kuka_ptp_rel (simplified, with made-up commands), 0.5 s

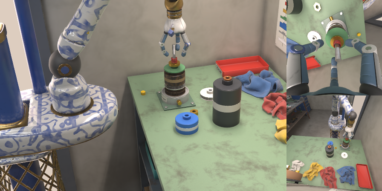R joints 2 29 32 94 -17 61 -91, 507 177 236, 1 0 -100, -58 81 -1, 61, tips 0 -38 146, 34 19 146, -33 19 146. Torso joints 587. Base. Camera 115 -1351 926, 14 86 -49, 98 -19 -7

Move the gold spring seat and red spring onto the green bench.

PTP_REL {A1 -0.77, A2 -0.15, A3 0.16, A4 0.57, A5 -0.08, A6 -0.37, A7 1.08}
GRIP(61.5)
